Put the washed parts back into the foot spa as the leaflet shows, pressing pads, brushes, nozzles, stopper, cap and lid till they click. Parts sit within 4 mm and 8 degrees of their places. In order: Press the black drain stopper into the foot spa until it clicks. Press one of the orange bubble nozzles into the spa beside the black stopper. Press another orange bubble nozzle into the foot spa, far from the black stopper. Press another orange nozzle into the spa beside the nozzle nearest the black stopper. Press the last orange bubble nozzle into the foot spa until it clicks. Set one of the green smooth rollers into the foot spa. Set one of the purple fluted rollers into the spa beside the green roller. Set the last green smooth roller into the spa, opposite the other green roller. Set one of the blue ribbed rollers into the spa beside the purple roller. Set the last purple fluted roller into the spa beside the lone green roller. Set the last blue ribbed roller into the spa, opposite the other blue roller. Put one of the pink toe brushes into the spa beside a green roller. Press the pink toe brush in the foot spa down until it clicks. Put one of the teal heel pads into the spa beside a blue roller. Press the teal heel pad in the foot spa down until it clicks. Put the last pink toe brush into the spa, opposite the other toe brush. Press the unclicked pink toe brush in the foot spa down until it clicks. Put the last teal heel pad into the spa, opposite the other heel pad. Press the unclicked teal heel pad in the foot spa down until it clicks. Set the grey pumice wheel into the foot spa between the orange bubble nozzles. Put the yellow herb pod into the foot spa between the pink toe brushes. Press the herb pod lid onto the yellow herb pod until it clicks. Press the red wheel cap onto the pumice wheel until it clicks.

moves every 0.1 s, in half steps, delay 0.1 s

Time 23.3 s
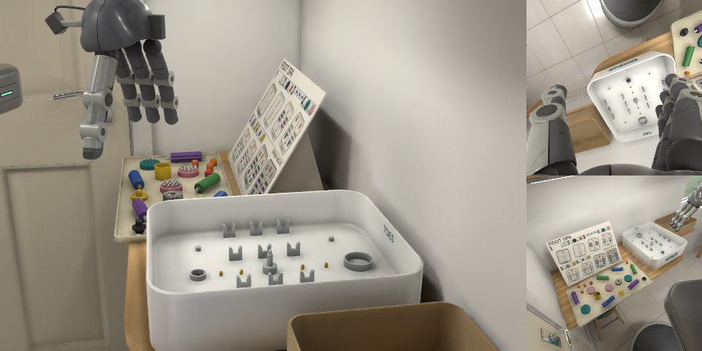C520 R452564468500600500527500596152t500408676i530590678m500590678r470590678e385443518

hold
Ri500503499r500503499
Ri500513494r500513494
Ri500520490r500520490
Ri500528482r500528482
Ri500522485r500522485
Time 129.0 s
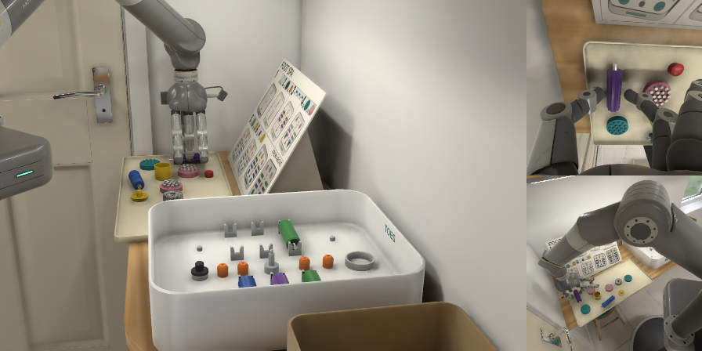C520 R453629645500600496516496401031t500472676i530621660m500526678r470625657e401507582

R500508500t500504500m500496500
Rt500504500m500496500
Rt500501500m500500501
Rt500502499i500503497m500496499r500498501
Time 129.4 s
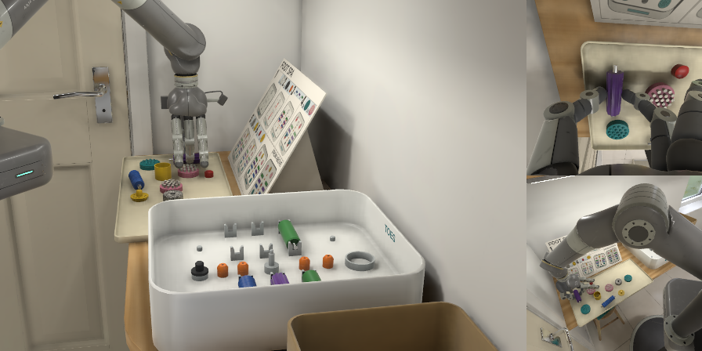C520 R453631645501600497516496401023t500476676i530621660m500522678r470625657e401508582

Rt500506498i500499501m500490496r500494505
Rt500508497i500495504m500485494r500493506
R499496498i500493506m500487495r500492506
R501478494500498500500t500509497i500492506m500487496r500492506
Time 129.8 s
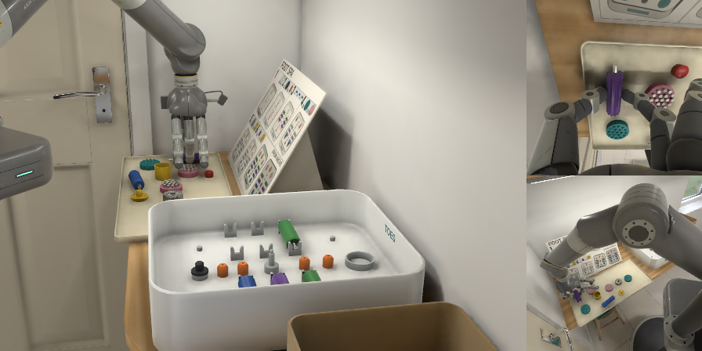C520 R453631645501600497516497401021t500476675i530618663m500521677r470619661e401508582

R505460482500494500500i500492506r500492506
R513456448500484500500i500493505r500492505
R522458414500476500500r500492505
R529466392500470500500i500498501r500492505
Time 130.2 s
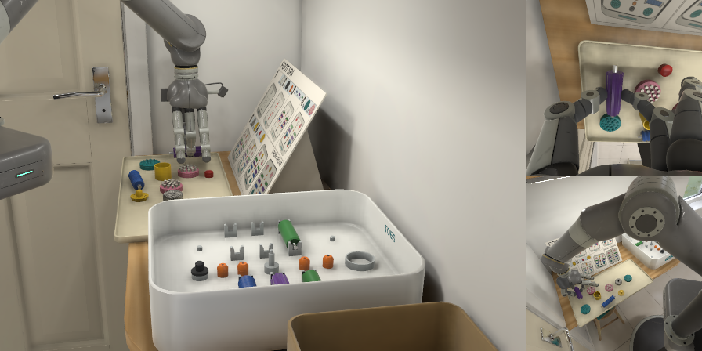C520 R456624637501600497524497403021t500477675i530609670m500521677r470609668e401499574

R531472384497466499500r500492505
R532476382494464499500r500492505
R532476382492464498500i500497502r500493504
R532476382489466495500i500495503
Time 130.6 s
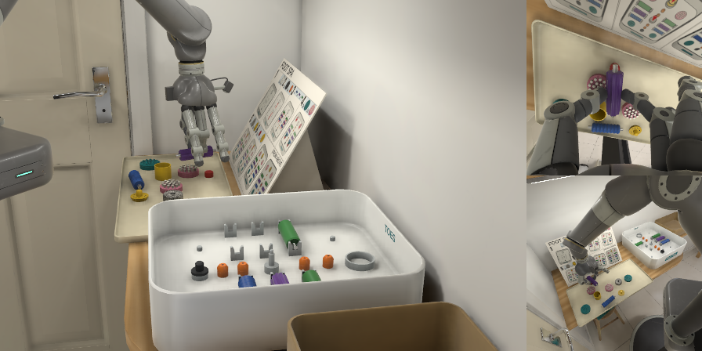C520 R462618614503600496546495411021t500477675i530607670m500521677r470601673e402490562

R534476384490466492500
R534476384490464492500i500498501
R534478384490464492500i500499501r500499500
R535478383489464491500
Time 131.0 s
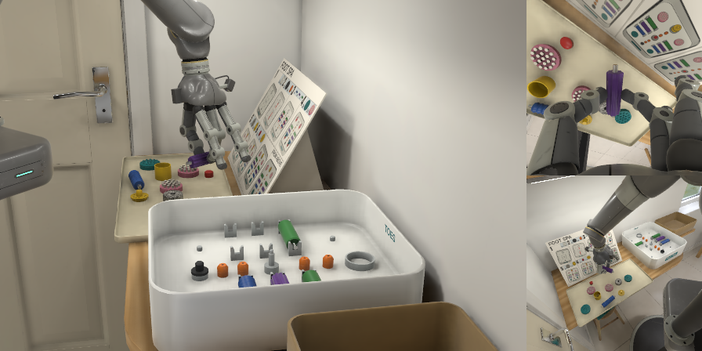C520 R470613588510599491568487428021t500477675i530603673m500521677r470597676e400482549

R535476383491464489500
R536476385492464491500i500504497r500498500
R536476385493464490500
R538476384493464490500
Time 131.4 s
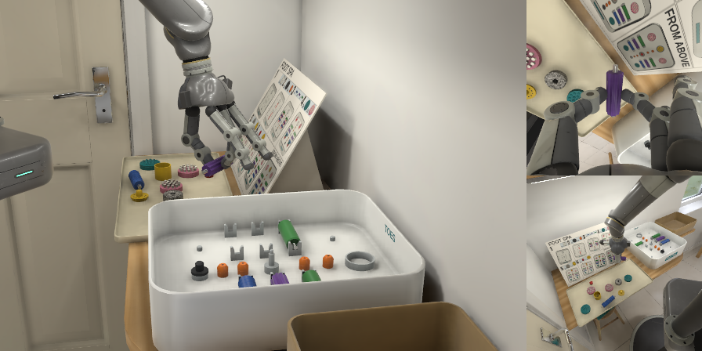C520 R478608562520597489584477451021t500477675i530603673m500521677r470596676e397476537

R538476384494464492500i500498501
R536478387498466494500i500495503
R536482392499468496500
R535490400498468497500
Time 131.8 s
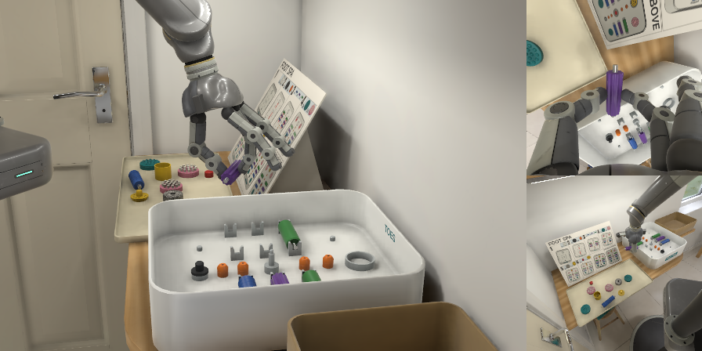C520 R487603536529596494593471477021t500477675i530605672m500521677r470594676e393472524

R535496407499466498500
R535510415500466500500
R533536427499468498500
R527556446499472498500
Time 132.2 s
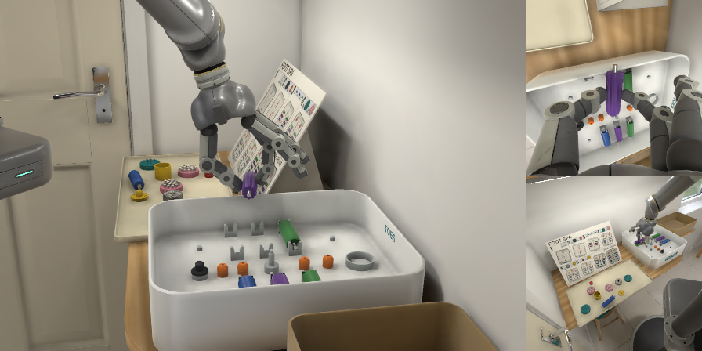C520 R496603513531595502595469504021t500477675i530602674m500521677r470594676e400475510

R516558473500482500500
R505546489500492500500
R500524500
hold
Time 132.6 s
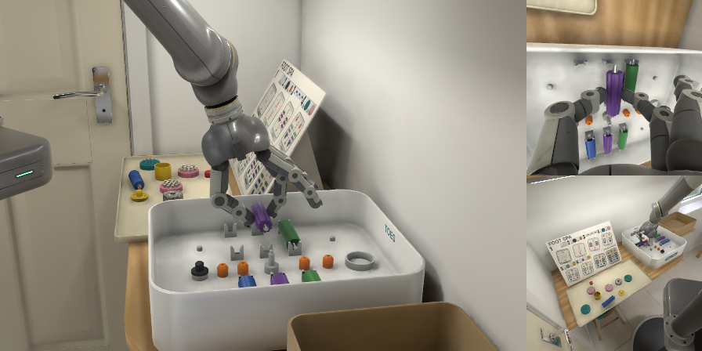C520 R499614508530595505594470515021t500477675i530602674m500521677r470594676e407479505

hold
hold
R500514500
R500526500
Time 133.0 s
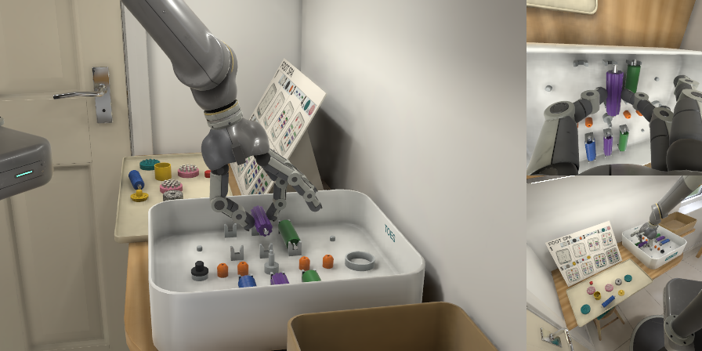C520 R499615508531595505594469515021t500477675i530602674m500521677r470594676e409479505

R500528500
R500524500
R499520498
R500514500
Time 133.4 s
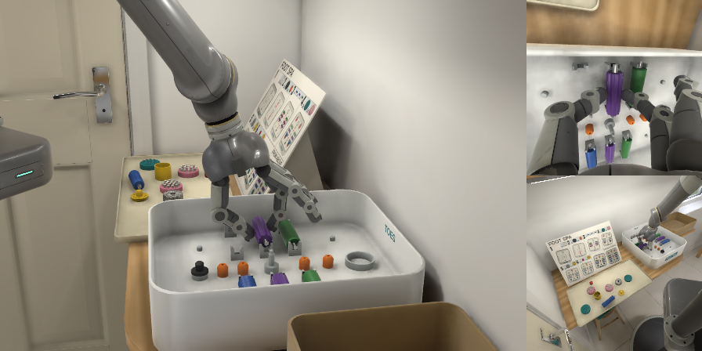C520 R499621508530595505594469515021t500477675i530602674m500521677r470594676e412482504

R500506500
hold
hold
Rt500504499m500493498
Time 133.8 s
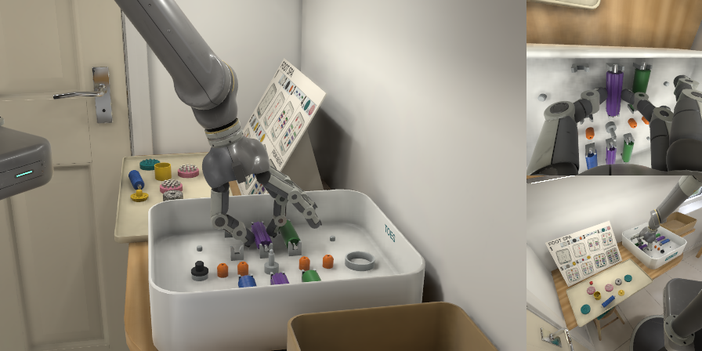C520 R499623508530595505594469515021t500477675i530602674m500521677r470594676e413482504

R500498500t500501500m500499500
R500494500t500498500m500501500
R498488501500498500500t500497500m500503500
R491466508500488500500t500496500m500504500
R481442515500474500500t500492500i500506496m500508500r500509496
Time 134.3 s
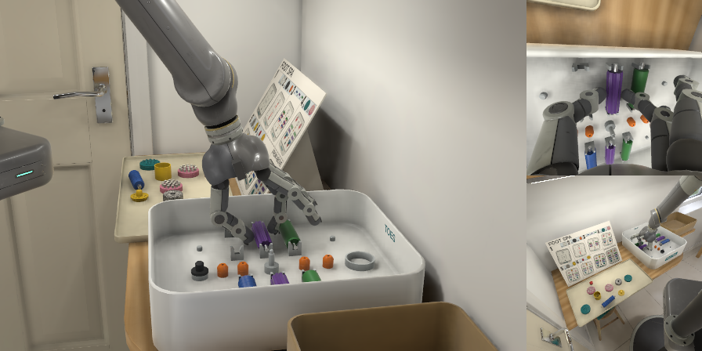C520 R498620508530595506594469517025t500474676i530602674m500523678r470594676e412481504

R467432529500452500500i500513491m500508500r500519490
R457432543500432500500t500494500i500514491r500518490
R448442556501420502500i500514489r500516490
R443454566499416503500i500511491r500513491
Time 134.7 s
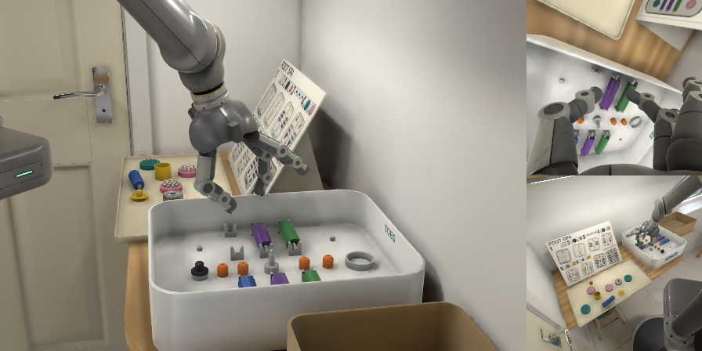C520 R490606516526595517579469553040t500467676i530615665m500531678r470611667e400475500

R440470576498416504500i500506495r500511492
R440484583498416504500i500505496r500507494
R439502589496418505500i500505496e510502508
R440516590495420503500i500504496r500502498e522506512
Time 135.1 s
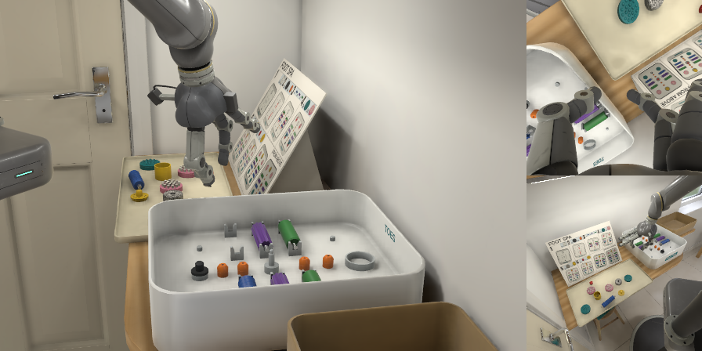C520 R477600533510596526531472591042t500466676i530621660m500531678r470623659e393473499

R439524593495420503500r500504497
R438528591494422502500i500503497
R440528590494422499500i500505496r500502498
R441528592494422499500i500503497
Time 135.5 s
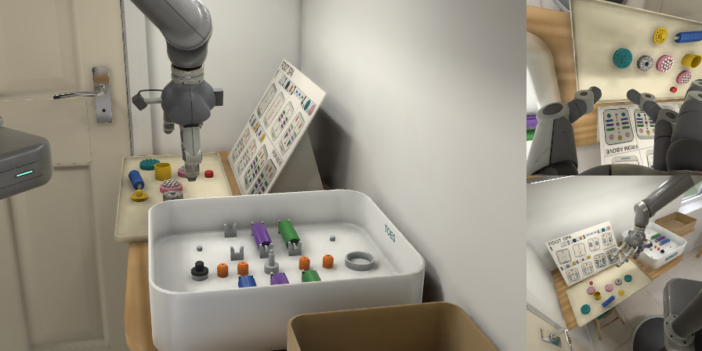C520 R462606553494597522472477593042t500466676i530621660m500531678r470624657e399475502

R441528592494422499500i500503497
R440526590496422498500i500501499
R440526590498422497500
R439528589501422497500
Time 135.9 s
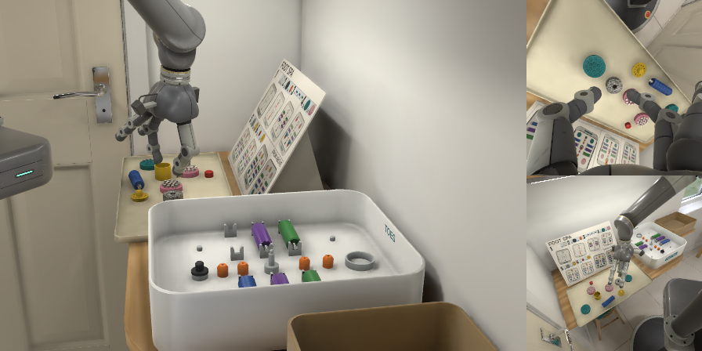C520 R447613576485598510418482554042t500466676i530625657m500531678r470625657e411480510

R439526589501422497500
R440524588500422500500
R441520585500424500500
R447520576502432499500
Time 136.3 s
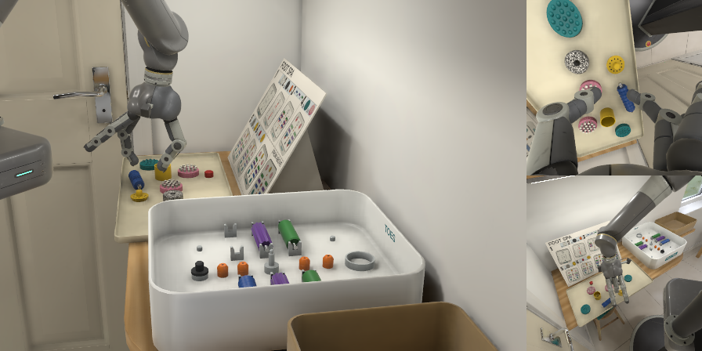C520 R435618593482598501402482504042t500466676i530625657m500531678r470625657e420486519

R458520559502448499500
R472520540500464500500
R484514520500482500500
hold
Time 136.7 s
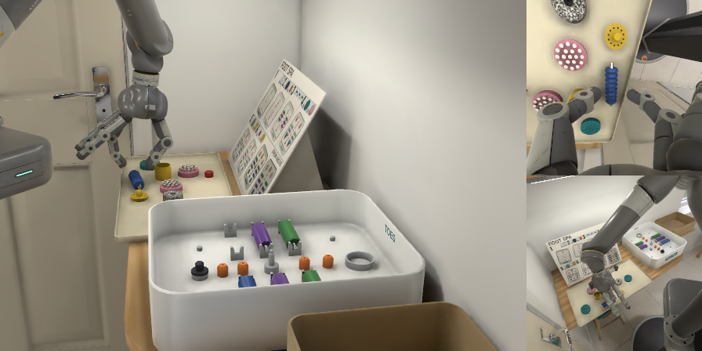C520 R427622605484598494407483469042t500466676i530625657m500531678r470625657e426493531

hold
hold
R500514500t500503500m500497500
R500528500t500505500m500495500
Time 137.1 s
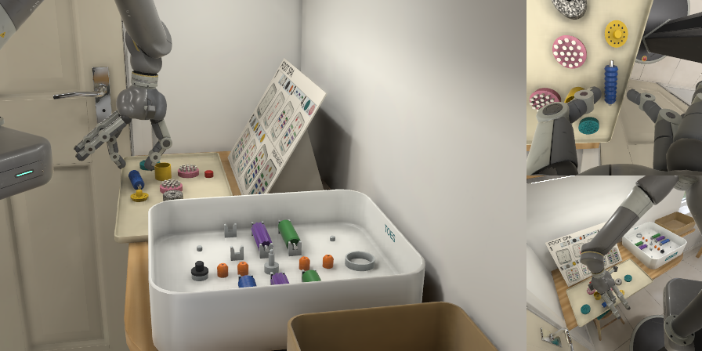C520 R427624605484599495407483468041t500466676i530625657m500531678r470625657e426494532

R500532500
R500528500t500505500m500495500
R499520498t500505500m500496500
R500514500m500496500
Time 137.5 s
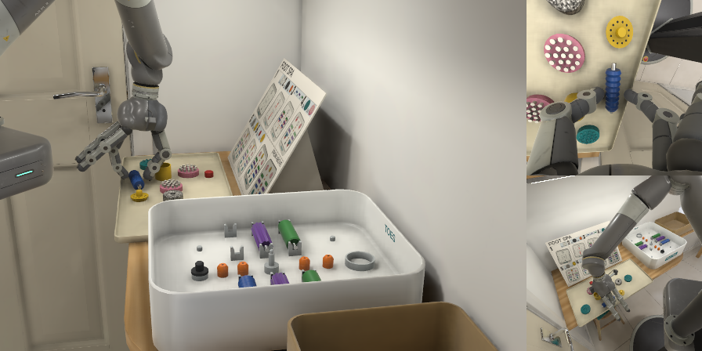C520 R427629605484598494407483468031t500471676i530625657m500526678r470625657e429497534

Rt500504500m500496500
Rt500504500m500496500
Rt500504500m500496500
Rt500504500m500495500
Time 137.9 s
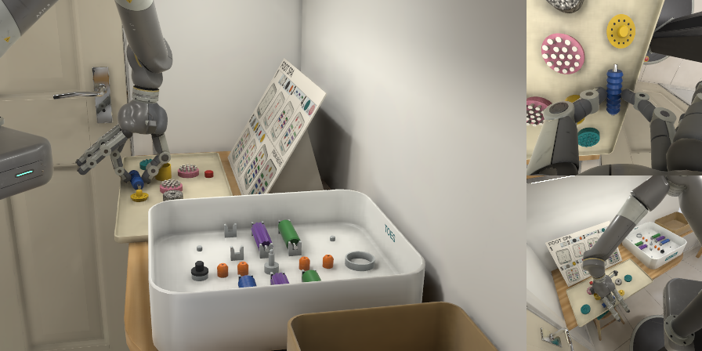C520 R427631605484599495407483469023t500476676i530625657m500522678r470625657e429498534

Rt500501500i500499501m500497499
Rt500505498i500495504m500491497r500495504
R501498497t500508497i500493506m500486495r500493506
R503480493501504502500t500509497i500493506m500486495r500493506
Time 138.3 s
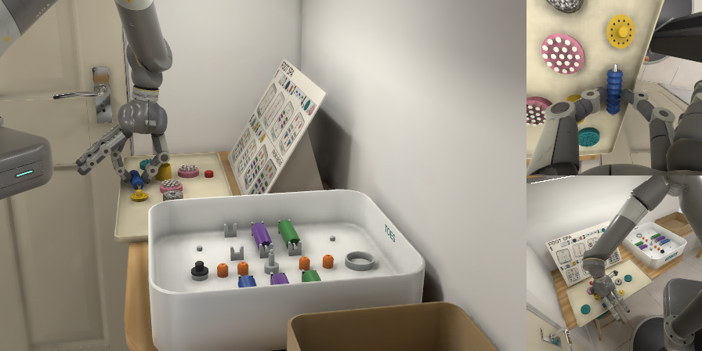C520 R427631605484599495407483469020t500477676i530622659m500520678r470622659e429498534

R507460486501512502500t500510497i500492506m500485495r500492506
R522456461500534500500i500492506r500492506
R536460435500558500500i500492506r500492506e460452440
R547466419499570503500i500492505r500492505
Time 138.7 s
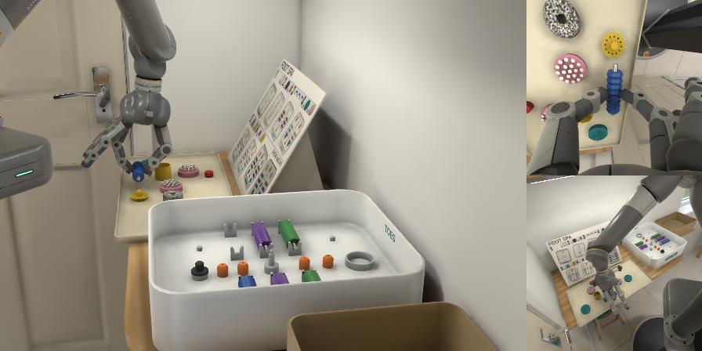C520 R432622597483599499402483494019t500478676i530612667m500520678r470612667e423490524

R550470412499576503500i500492505r500492505
R550474412499576503500i500492505r500492505
R548472410501576504500i500492505r500492505
R548472410503576505500
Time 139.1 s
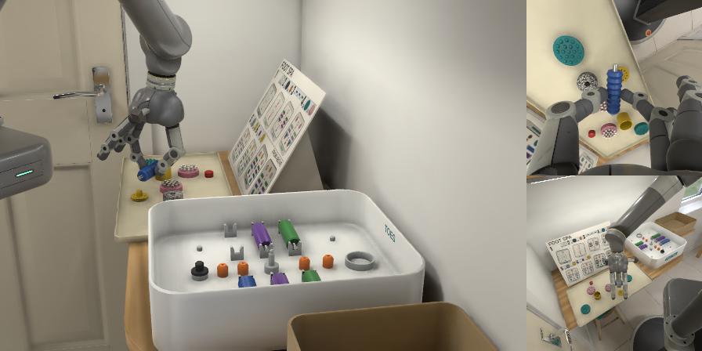C520 R443615577483598510415480550019t500478676i530603673m500520678r470603673e413481510

R548474410503574505500
R546476410503574505500
R546476410505574504500
R547474411504576502500
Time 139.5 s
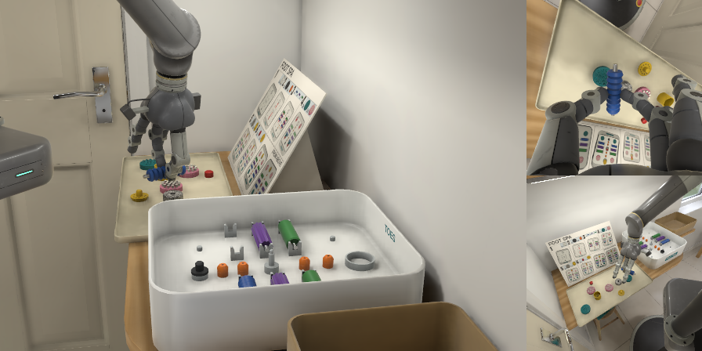C520 R452610560488597521452476584019t500478676i530599675m500520678r470599675e404477502

R548472413504576502500
R547472416506576501500
R546472417506576501500
R545476412504576499500
